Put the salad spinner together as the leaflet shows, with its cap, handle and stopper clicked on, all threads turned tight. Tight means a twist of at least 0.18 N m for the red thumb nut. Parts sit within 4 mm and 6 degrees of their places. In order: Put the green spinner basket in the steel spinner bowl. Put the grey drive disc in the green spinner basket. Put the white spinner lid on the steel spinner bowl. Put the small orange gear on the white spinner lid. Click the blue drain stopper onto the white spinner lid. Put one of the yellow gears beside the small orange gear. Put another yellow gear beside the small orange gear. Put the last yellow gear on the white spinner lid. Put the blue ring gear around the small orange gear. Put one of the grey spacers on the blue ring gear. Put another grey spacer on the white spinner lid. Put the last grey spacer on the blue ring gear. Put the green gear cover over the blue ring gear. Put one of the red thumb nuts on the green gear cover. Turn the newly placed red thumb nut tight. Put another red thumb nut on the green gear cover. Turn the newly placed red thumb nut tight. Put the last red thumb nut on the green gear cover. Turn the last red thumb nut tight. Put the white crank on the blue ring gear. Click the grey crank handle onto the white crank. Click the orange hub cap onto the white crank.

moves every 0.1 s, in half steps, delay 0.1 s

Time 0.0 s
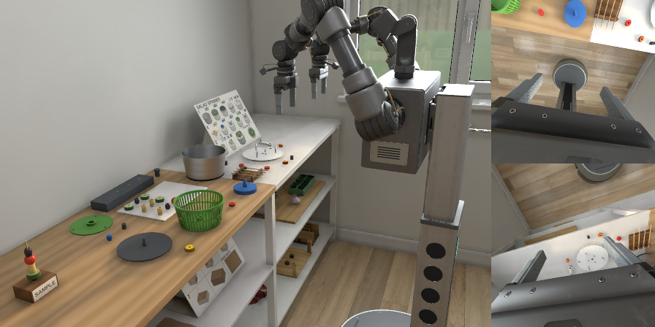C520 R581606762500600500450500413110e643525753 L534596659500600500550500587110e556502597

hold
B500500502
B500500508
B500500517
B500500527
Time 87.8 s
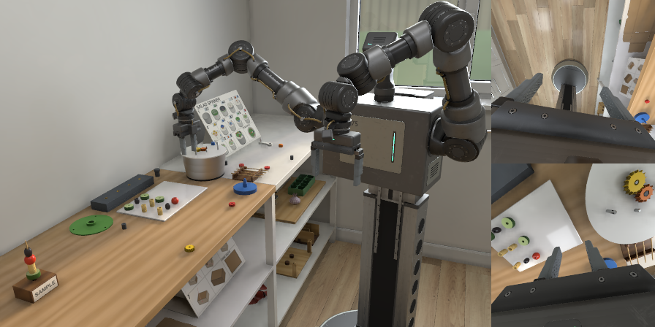C520 R436644687500600501564499577045e495550697 L554610520500600500424500565110e620517530

hold
hold
hold
B500500507
B500500521
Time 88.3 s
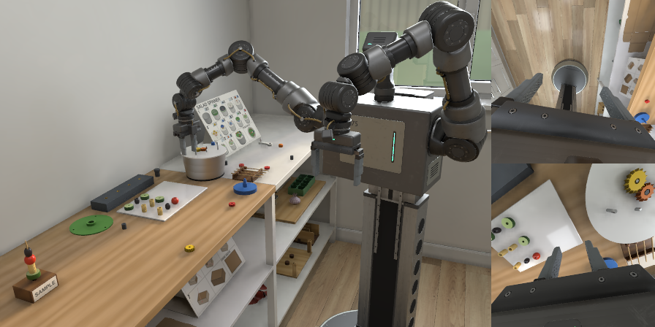C520 R436644687500600500563500577045e494550696 L554610520500600500423500564110e620517530

R499500497 L503500499 B500500537
R501498494 B500500550
R501498492500500500500 B500500561
L503500497 B499500569
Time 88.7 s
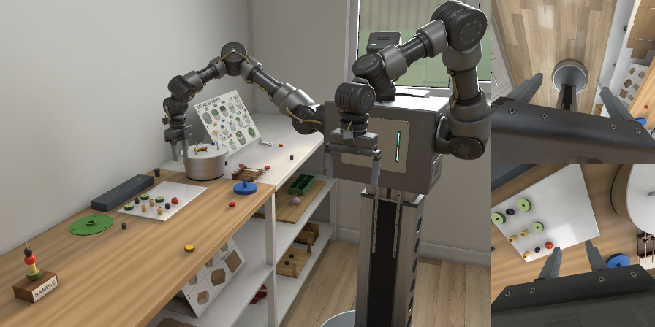C520 R427644661500600500552500585045e484550679 L568610512500600500415500553110e632517531

L503500499 B499500573
R500500500 B499500575
L502500501 B500500575
B499500570
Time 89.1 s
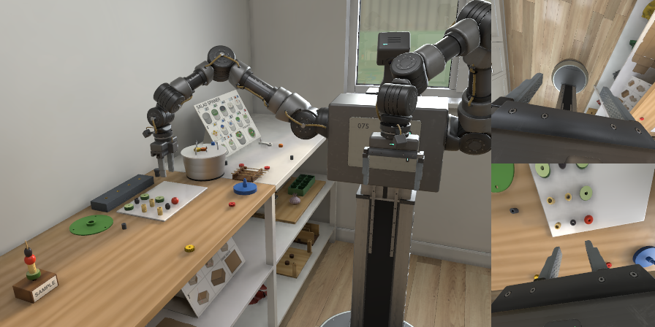C520 R422644619500600500533500595045e474550648 L592610504500600500406500534110e650517536

B499500560
R501498503 B499500550
B500500538
R500500504 B499500522
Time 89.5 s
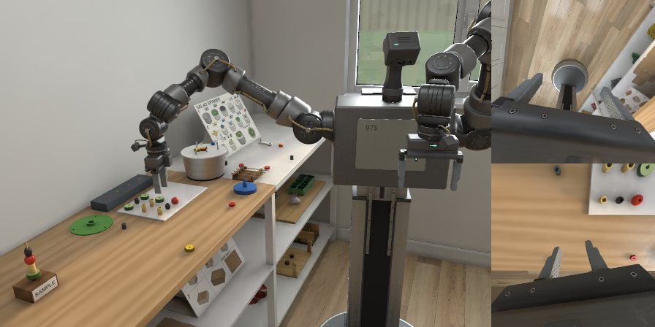C520 R424644589500600500518500598045e470550626 L609610502500600500402500519110e662517542

R498500504 L497500501 B499500508
R498500505 L496498500
L497498503
hold
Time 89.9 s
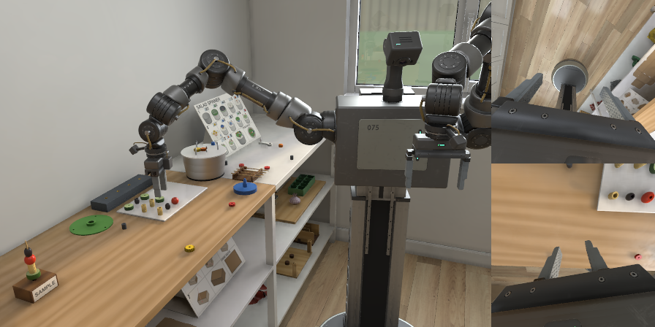C520 R424644587500600500516500599045e470550624 L610610502500600500402500518110e662517543

R503500499
hold
hold
hold
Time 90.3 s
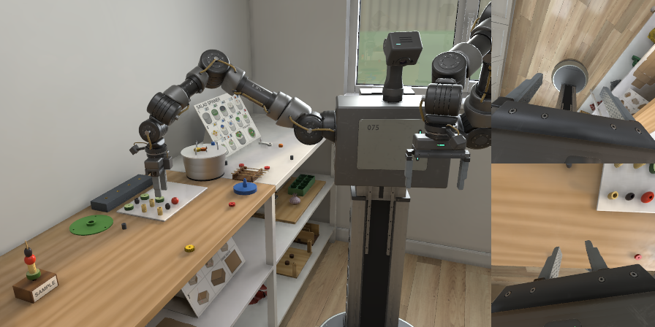C520 R425644587500600500516500599045e470550625 L611610502500600500402500518110e662517543

R508506492500506500500
R516514483500514500500
R527526468500524500500
R536536457500532500500
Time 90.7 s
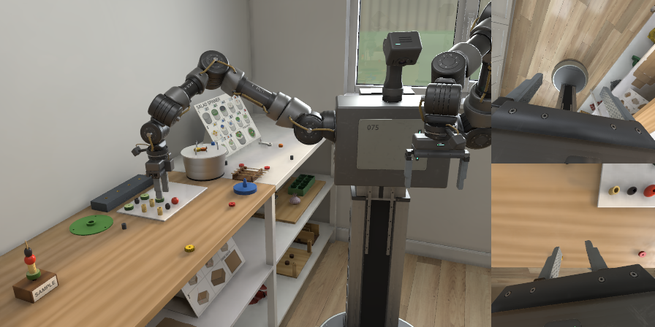C520 R427646584500600500525500597045e469552625 L611610502500600500402500518110e662517543

R542542451500538500500
R545546448500542500500
R546546446500542500500
R546544446500542500500
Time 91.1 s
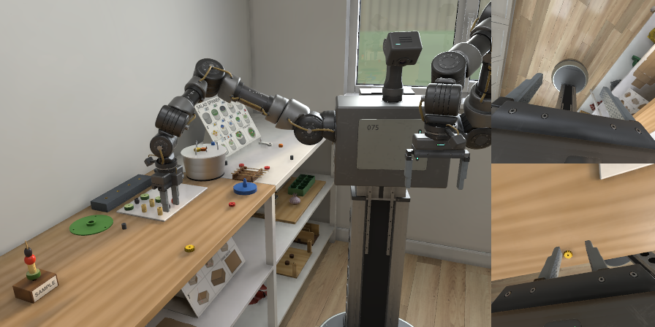C520 R436655574500600500550500587045e465559622 L611610502500600500402500518110e662517543

R546544446500542500500
R546544446500542500500
R544546450500540500500
R537548455499538502500
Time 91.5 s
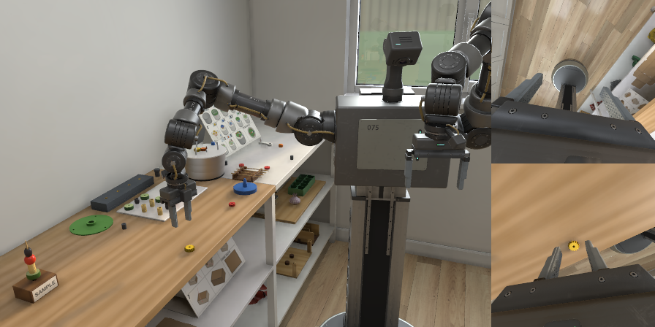C520 R444664564500600500572499570045e461567617 L611610502500600500402500518110e662517543

R526546472499528502500
R513540486498516499500
R504524495498506499500
R501510498
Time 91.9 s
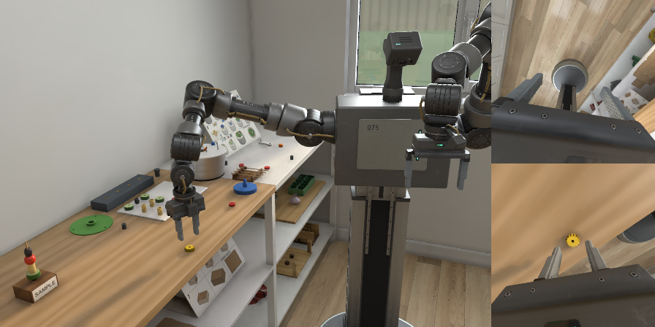C520 R448672560500600500580500559045e459574614 L611610502500600500402500518110e662517543

hold
hold
hold
hold
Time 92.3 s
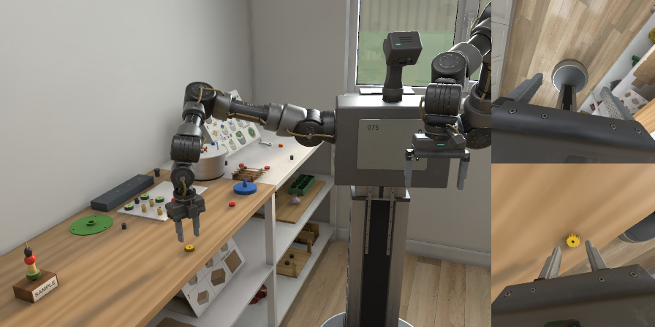C520 R448672560500600500580500559045e459574613 L611610502500600500402500518110e662517543

R500508500500506500500
R498520499500510500500
R499534497500514500500
R499542497500512500500
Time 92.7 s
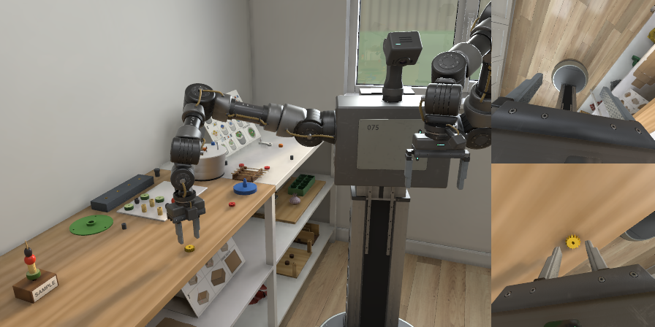C520 R448675560500600500584500555045e458577613 L611610502500600500402500518110e662517543

R500540500500508500500
R502532501500504500500
R502518501
hold
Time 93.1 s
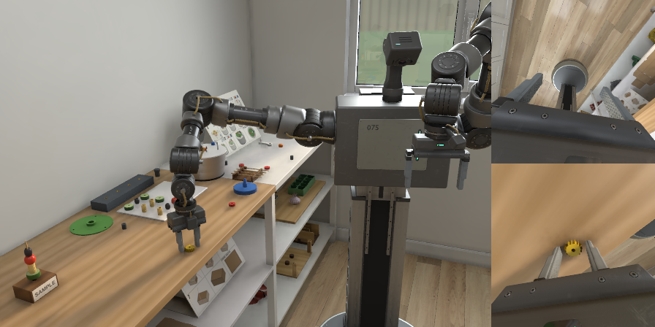C520 R448682560500600500586500552045e457581611 L610610502500600500402500518110e662517543

R500500500
R500498500500500500460
R500500500500500500460
R500500500500500500460
R500500500500500500467
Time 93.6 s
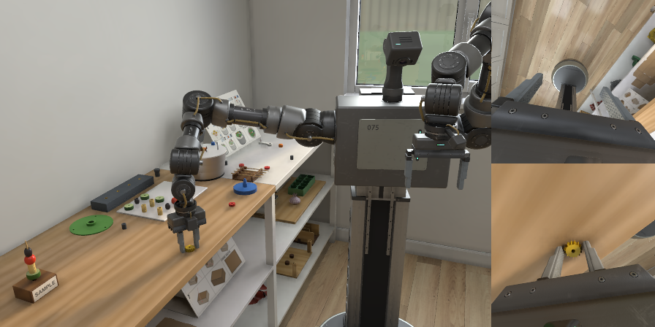C520 R448682559500600500586500552032e457581611 L611610502500600500402500518110e662517543

hold
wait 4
R500482500
R500460500
R501426498
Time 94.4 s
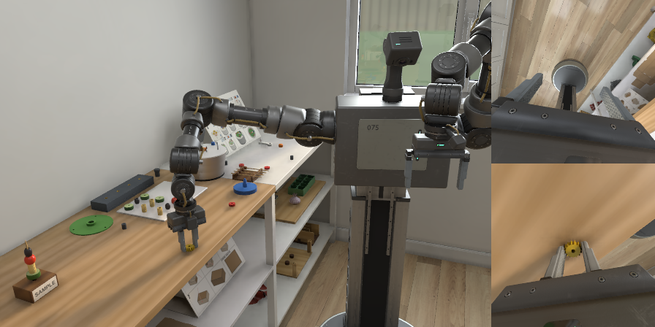C520 R447679559500600500586500552031e457579612 L610610502500600500402500518110e662517543

R500404504
R491396525500502500500e522432534
R480402550500506500500
R469416576500508500500
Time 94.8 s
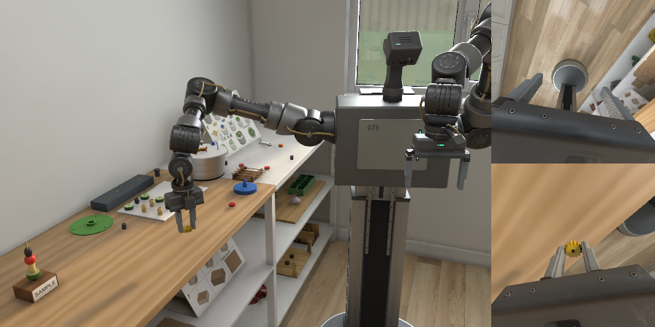C520 R446660563500600499586500550031e461567619 L611610502500600500402500518110e662517543

R463430589501506498500
R461440592503506499500
R464444587502506501500
R472454569
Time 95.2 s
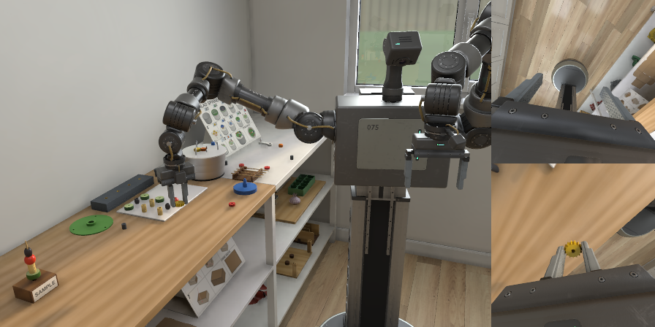C520 R438647581500600500589500546031e467558632 L610610502500600500402500518110e662517543

R480466550500504500500
R489482526
hold
hold
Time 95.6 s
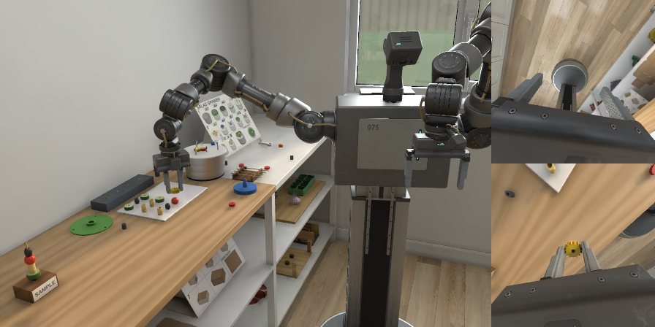C520 R435643587500600500589500545031e470555635 L611610502500600500402500518110e662517543

hold
hold
hold
hold
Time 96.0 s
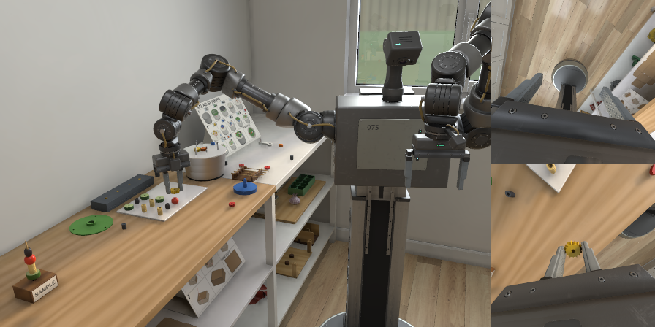C520 R436643587500600500589500545031e470555635 L611610502500600500402500518110e662517543

B495500500
R500500500 B486500500
B476500501
B467500502
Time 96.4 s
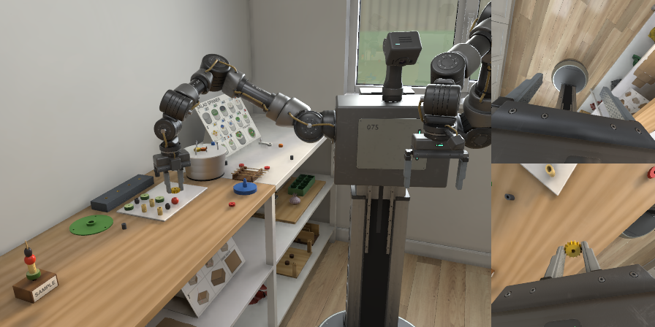C520 R436643592500600500590500544031e471555641 L611611506500600501402500518110e663517548

B458500502
B449500502
B443500502
B438500501
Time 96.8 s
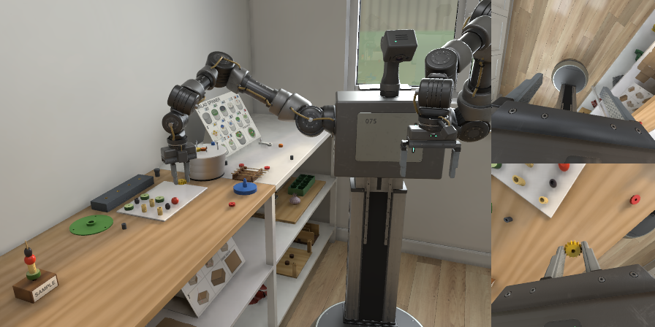C520 R440643612500600500589500545031e475555661 L615611526500600500402500518110e667517568

B434500501
B431500500
B429500500
B428500500
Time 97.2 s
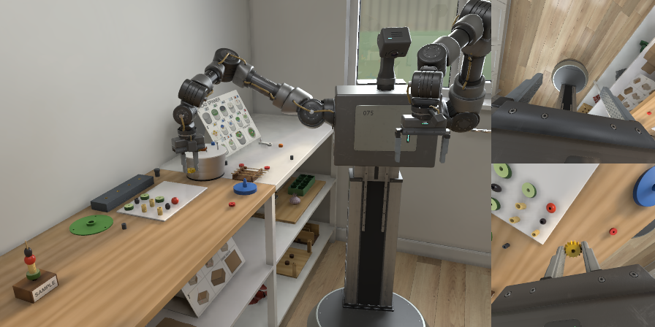C520 R445643640500600500589500545031e480555689 L620610555500600500402500518110e672517596

B430500500
B433500500
B439500500
B444500500
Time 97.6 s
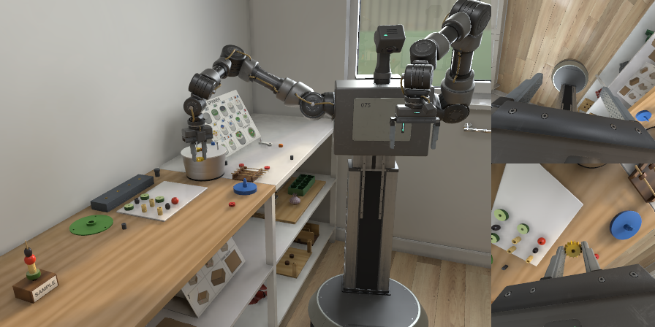C520 R450643669500600499589500545031e485555716 L625610584500600500402500518110e677517624

B451500500
B459500500
B468500500
B477500500
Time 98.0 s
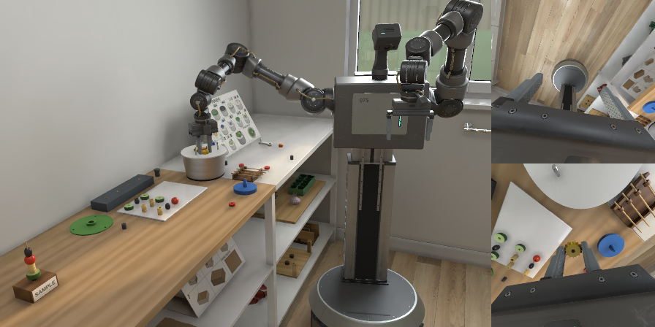C520 R453643686500600499589500545031e488555734 L629610601500600500402500518110e680517642

B487500500
hold
hold
hold
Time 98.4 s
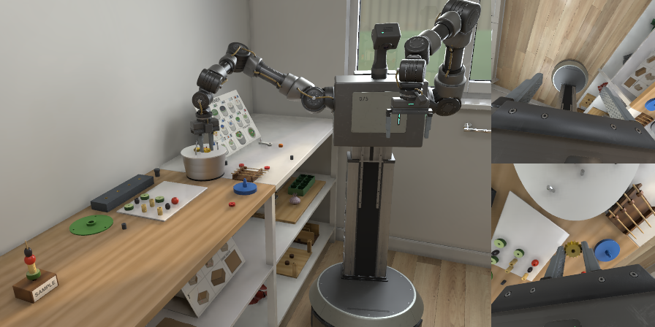C520 R454643689500600500589500545031e489555737 L629610604500600500402500517110e681517645

hold
hold
hold
hold
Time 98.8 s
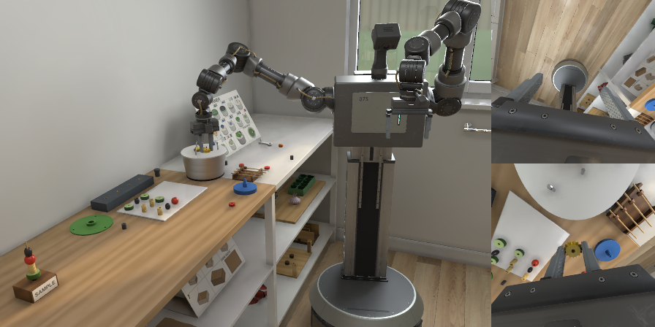C520 R454643689500600500589500545031e489555737 L629610604500600500402500518110e681517645

hold
R500494515
R497488536500502500500
R496480564500504500500
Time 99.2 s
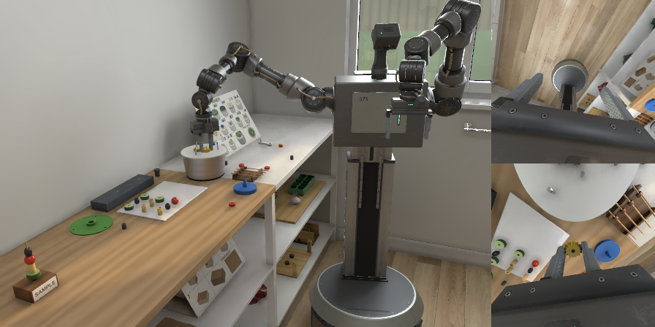C520 R453642692500600500590500545031e490554740 L629611604500600500402500518110e681517645

R492478586500506500500
R492476603500508500500
R491484605502508501500
R494512589502506501500
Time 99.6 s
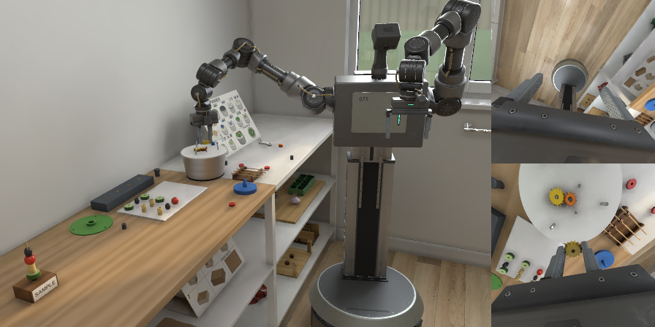C520 R452638710500600499592500540031e497550750 L629610604500600500402500518110e681517645

R494542567502506501500
R495554535
R496548514
R500530500
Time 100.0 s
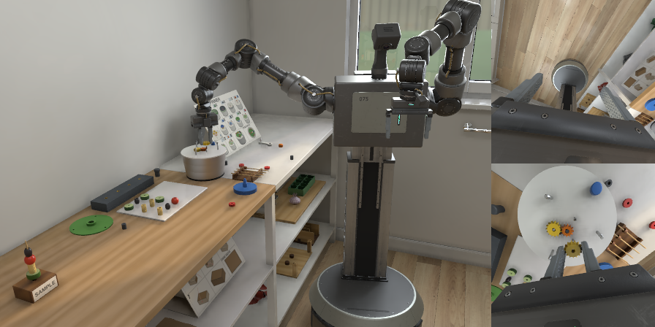C520 R451647719500600500593500538031e497554755 L629610604500600500402500518110e681517645

R503512499
hold
hold
R500500500
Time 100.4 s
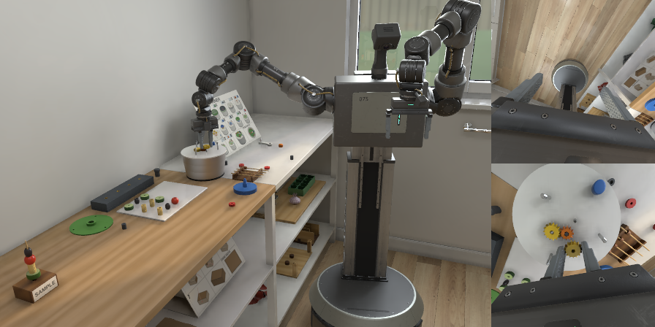C520 R451648719500600500593500538031e496555755 L629610604500600500402500518110e681517645

hold
hold
R500500500
R500502500
R499506502
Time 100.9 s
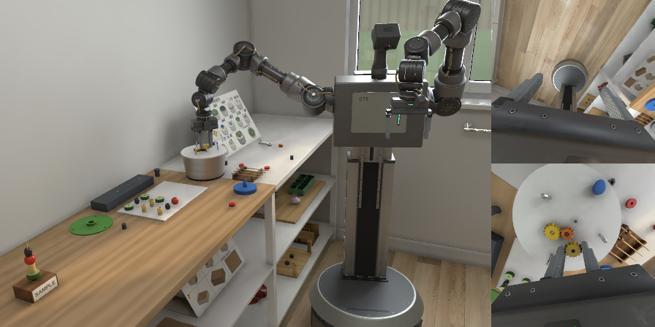C520 R451649719500600500593500538031e496555755 L629610604500600500402500518110e681517645

R500510500
R500512500
R500514500
R502512501
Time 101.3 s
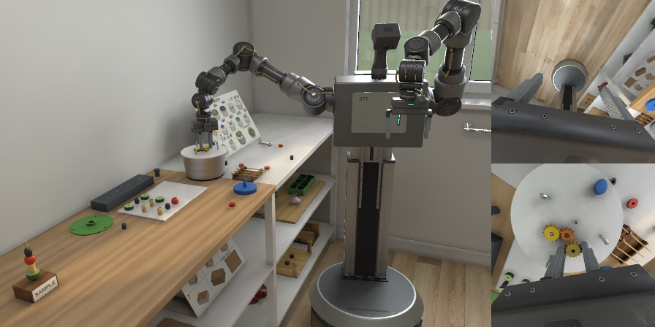C520 R451651719500600500593500538031e495557755 L629610604500600500402500518110e681517645

R502512501
R500512500
R500510500
hold
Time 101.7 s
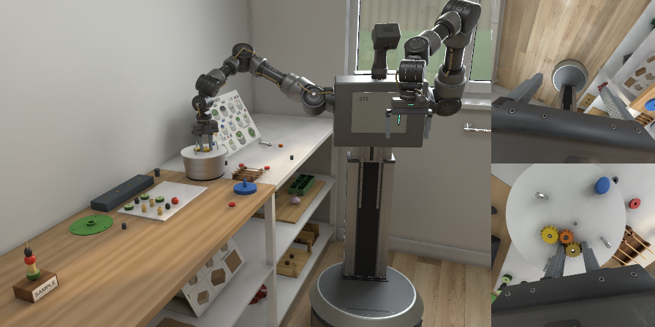C520 R451653719500600500593500538031e495558755 L629610604500600500402500518110e681517645

hold
R500502500500500500511
hold
hold
hold
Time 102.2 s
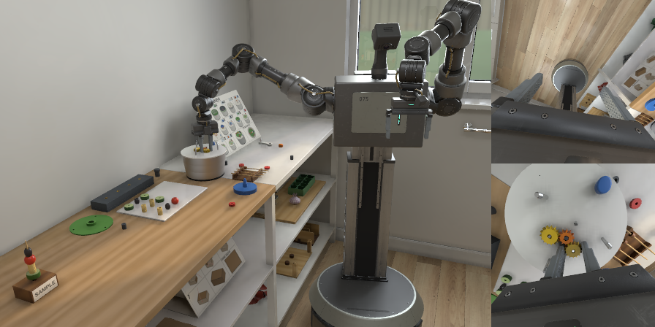C520 R451653719500600500593500538041e495558755 L629610604500600500402500518110e681517645

hold
hold
R502498501
hold
R502498501
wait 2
R500480500
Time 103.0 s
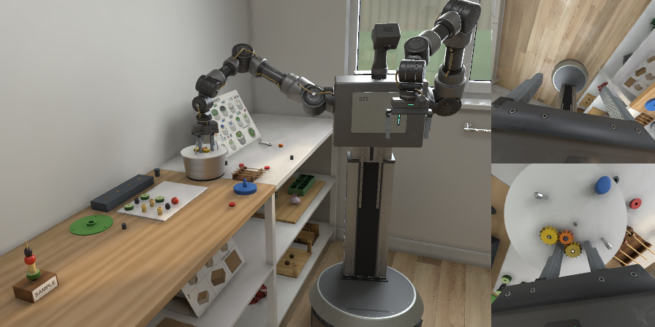C520 R451653719500600500593500538042e495558755 L629610604500600500402500518110e681517645

R500458500
R501436503498494499500
R502430505498484499500
R499440513498472499500
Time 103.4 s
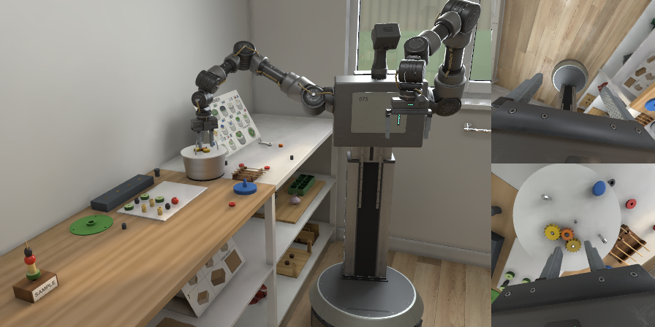C520 R451645719500600500592500540042e498552755 L629610604500600500402500518110e681517645

R497458521498464499500
R494476528497458497500
R493486536497458497500
R494494539497458497500
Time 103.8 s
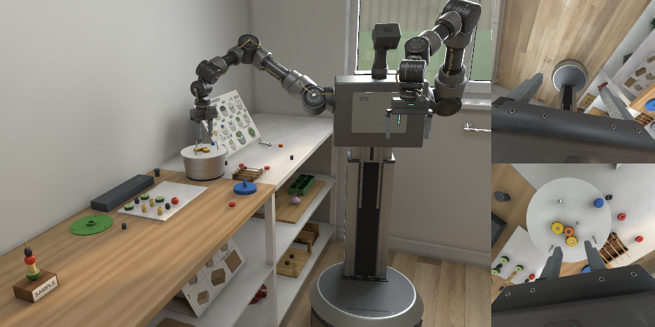C520 R450637724502600498579500561042e502547755 L629610604500600500402500518110e681517645

R494498539497458497503
R491498540497458497500
R491500540497456497500
R489502539497456497500
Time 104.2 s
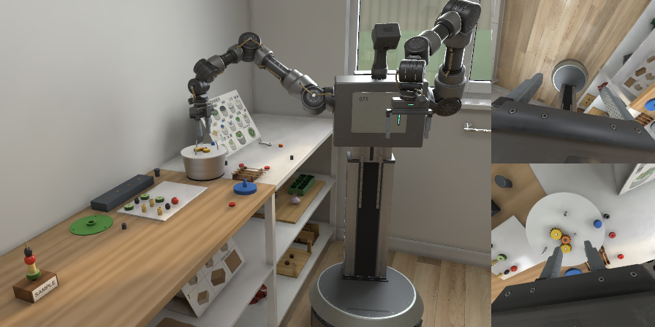C520 R448637731505600497559500581045e502546754 L629610604500600500402500518110e681517645

R488502538499458497500
R488502538499458497500
R488502538499458497500
R486502537499456497500
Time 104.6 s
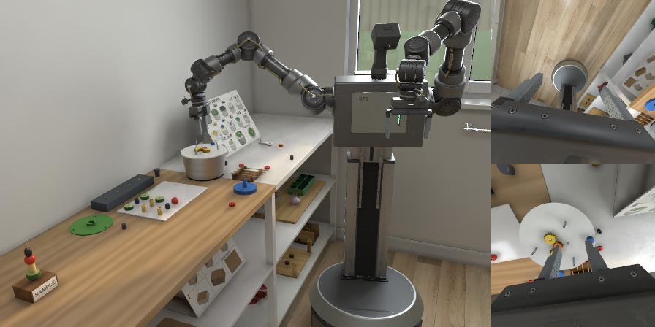C520 R446637739508600498533500594045e501545751 L629610604500600500402500518110e681517645

R483502538499458497500
R483502538499458497500
R482502536500458496500
R482504536500456496500
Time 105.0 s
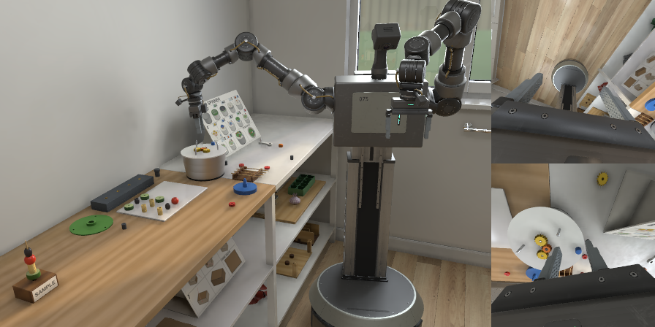C520 R443638746510599499505500600045e498545747 L629610604500600500402500518110e681517645

R482506536502458496500
R482510536501458498500
R481514533502458496500
R481516533502456496500
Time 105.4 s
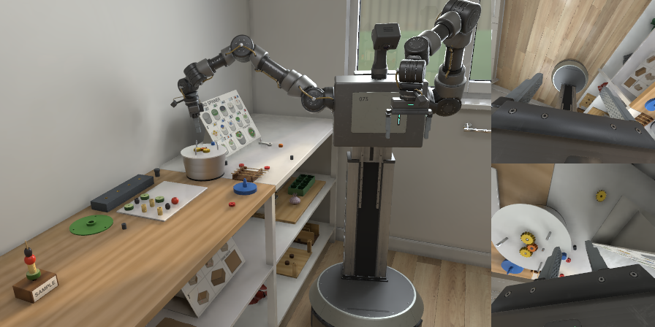C520 R439639753513599503476500597045e494548742 L629610604500600500402500518110e681517645

R481518533502458496500
R482520531501458498500
R483522529501458498500
R481522529503458497500
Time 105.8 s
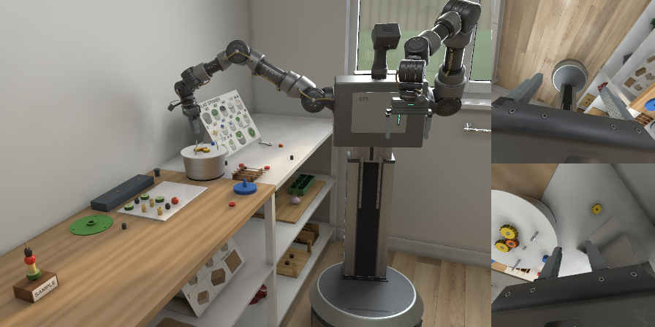C520 R435643759513599507449500586045e490552739 L629610604500600500402500518110e681517645

R481524529503458497500
R481526529503458497500
R482526527503458499500
R482526527503458499500
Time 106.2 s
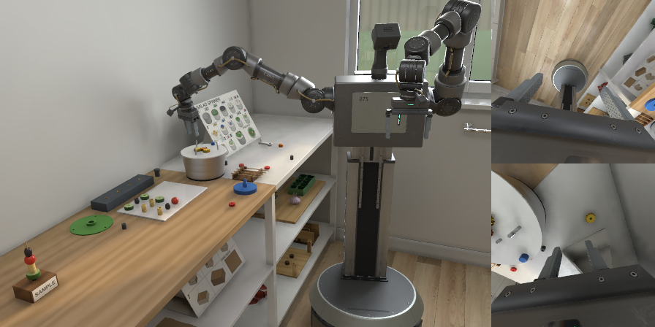C520 R431648765513598513427500568045e487557736 L629610604500600500402500518110e681517645

R482526527503458499500
R477534532503460499500
R475544537503468499500
R473566536503480499500
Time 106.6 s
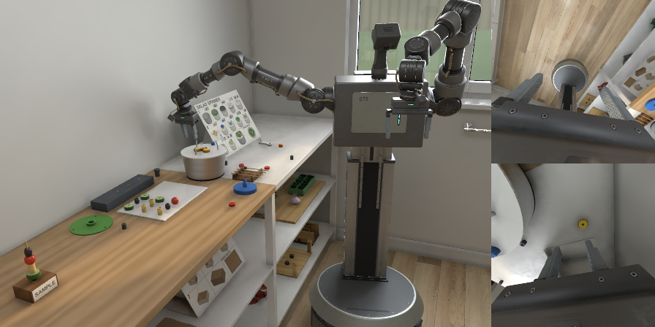C520 R427654770509598518411500546045e484564736 L629610604500600500402500518110e681517645

R477586532
R485584520
R494562508
R500532500
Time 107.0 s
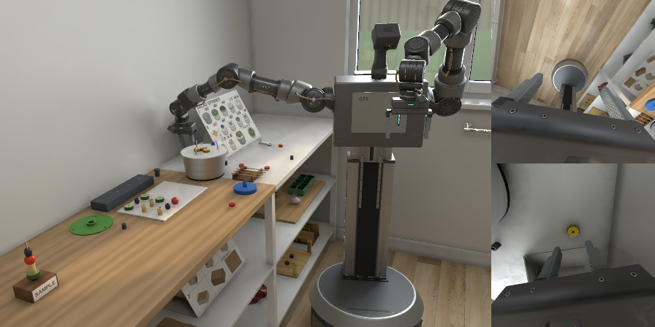C520 R423669776509598519408501540045e480578738 L629610604500600500402500518110e681517645

hold
hold
hold
hold
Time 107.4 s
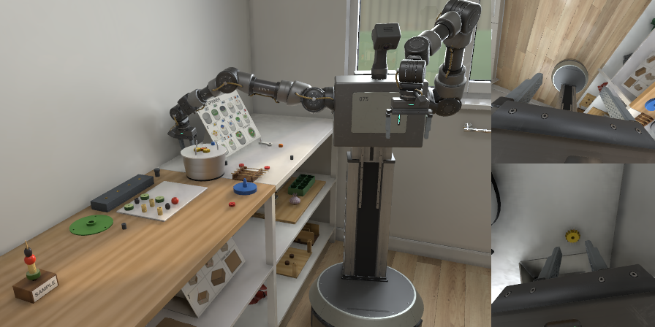C520 R423671775509598519408500540045e479579738 L629610604500600500402500518110e681517645

hold
R500508500500498500500
R498520499
R498534499
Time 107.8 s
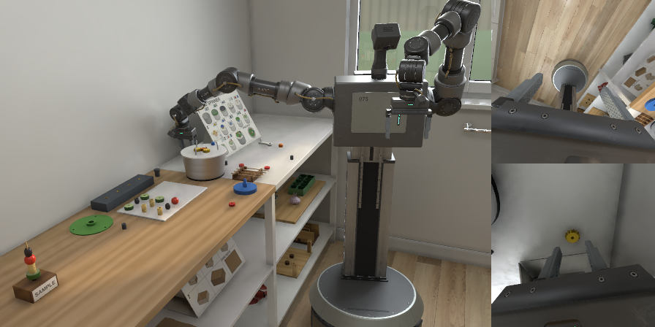C520 R423672775509598519408500540045e479580738 L629610604500600500402500518110e681517645

R498544499499498502500
R500540500
R501532498
R500514500
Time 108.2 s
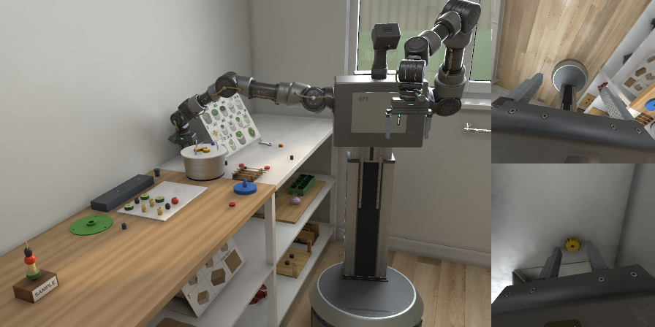C520 R423680775508598519408500539045e478585739 L629610604500600500402500518110e681517645

hold
R500500500
R500500500500500500460
R500500500500500500460
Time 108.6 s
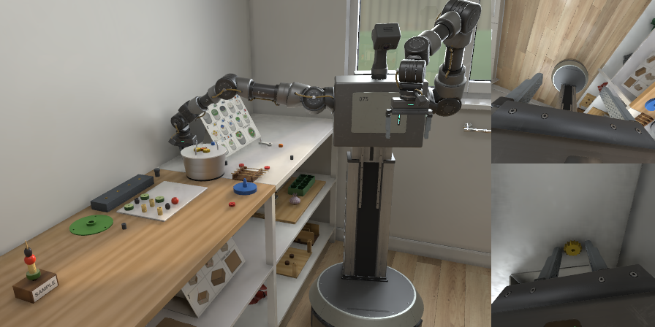C520 R423681775508598519408500539045e478586739 L629610604500600500402500518110e681517645

R500500500500500500460
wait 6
R500502500
hold
hold
hold
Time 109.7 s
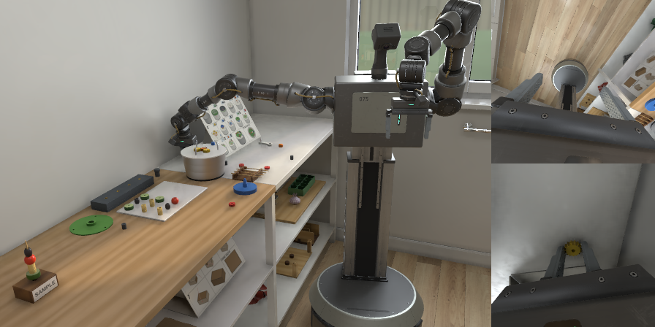C520 R422682775508598519408500539031e478586739 L629610604500600500402500518110e681517645

R500484500
R500464500
R502430501
R506408496
R513396480500496500500
